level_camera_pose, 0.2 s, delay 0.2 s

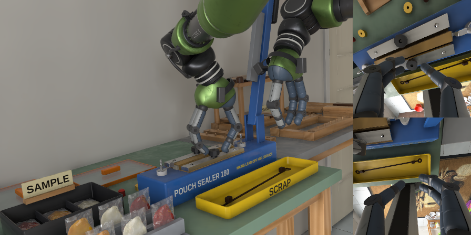R 230 160 794, 0 100 0, 76 0 65, 28, tips 0 -23 145, 12 22 146, -12 22 146. L 65 204 785, -9 100 -2, 97 10 23, 32, tips 0 26 146, 12 -23 146, -12 -23 146. Base. Camera 292, -1 17 99, 100 9 0
R558540448500600500576500565028t500500500i500500500m500500500 L516551446491600498597510523032t500500500i500500500m500500500 B500500500

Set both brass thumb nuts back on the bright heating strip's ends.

R534541452501600500583499555029 L503545447494600496585508551029t500497500m500501500
